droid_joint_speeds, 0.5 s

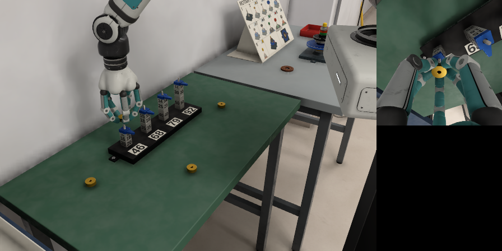R joints 1 57 81 -1 42 -162, 670 -25 119, 0 0 -100, -95 31 0, 22, tips 0 -18 147, 17 -5 146, 11 15 147, -11 16 147, -18 -6 147. Torso joints 870. Base. Camera 295 741 599, 20 -83 -53, -97 -22 -2

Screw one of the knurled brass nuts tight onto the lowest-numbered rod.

[0.01, 0.02, -0.02, 0.01, 0.00, -0.02, 0.96, 0.000, -0.005, 0.003, 0.006, -0.002, 0.004, 0.002, 0.006, 0.005, -0.005, 0.004, 0.004, -0.006, -0.002, 0.005, 0.000, 0.000, 0.000, 0.000]
